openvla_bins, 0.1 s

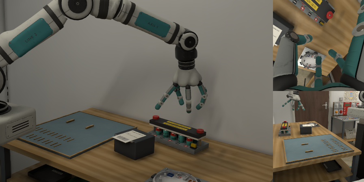R 192 52 1498, 8 92 38, 53 28 -80, 60, tips 0 -38 146, 112 -37 129, 22 30 146, -22 31 146, -112 -36 129. Base. Camera 644, 4 -97 -26

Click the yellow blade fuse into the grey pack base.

done
